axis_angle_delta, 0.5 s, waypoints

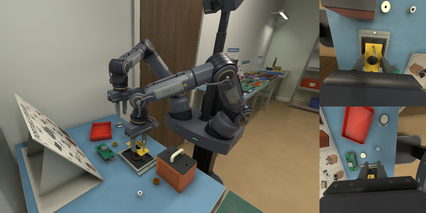R 502 -196 164, 0 0 -100, -100 1 0, 25. L 530 -22 78, 0 0 -100, 100 -1 0, 46. Base. Camera 859 395 499, -67 -63 -40, -70 71 6

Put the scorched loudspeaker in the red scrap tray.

right position: 0.0 0.0 0.0
left position: -0.4 1.2 8.5; rotation: 0.68 0.73 -0.04 0.1; gripper: 4.2
base: 0.0 0.0 0.0
